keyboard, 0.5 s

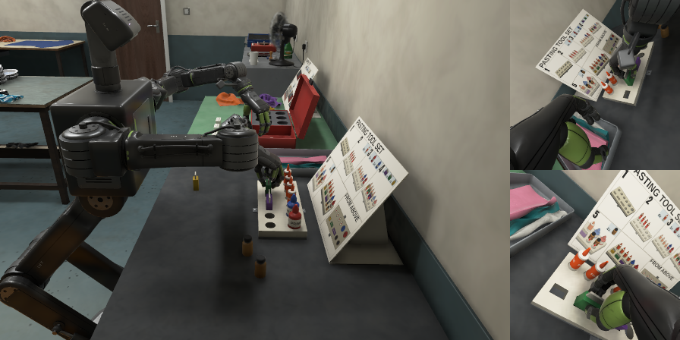R 55 554 1032, 2 100 -1, 100 -2 -5, 13, tips 16 34 124, 24 62 125, 7 63 125, -11 43 56, -22 42 51. L 10 446 1239, 1 100 0, -79 1 61, 43, tips 15 -17 124, 23 -76 126, 7 -76 126, -10 -40 66, -21 -39 60. Base. Camera 620, 1 44 90, 100 -2 0

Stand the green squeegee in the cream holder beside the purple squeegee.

R> f9 x13
